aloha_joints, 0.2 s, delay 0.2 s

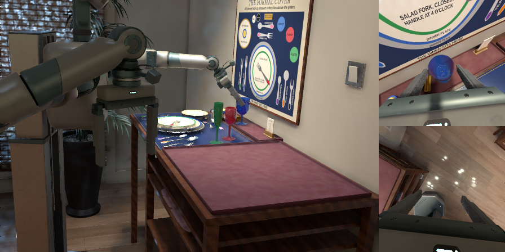R joints 108 105 -79 130 -74 115 -102, 275 -550 222, 0 0 -100, -77 -64 0, 128. L joints 83 71 -84 77 87 -49 2, 741 621 127, 64 -5 -77, -8 -100 0, 94. Torso joints 656. Base. Camera 380 -1439 532, 4 97 -26, 100 -3 4
[1.451, 1.247, -1.467, 1.348, 1.521, -0.859, 0.031, 0.73, 1.893, 1.838, -1.380, 2.265, -1.300, 2.005, -1.789, 1.00, 0.656, 0.000, 0.000, 0.000]

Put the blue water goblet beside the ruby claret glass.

[1.397, 1.175, -1.466, 1.245, 1.531, -0.799, -0.007, 0.73, 1.894, 1.839, -1.379, 2.266, -1.300, 2.006, -1.789, 1.00, 0.656, 0.000, 0.000, 0.000]
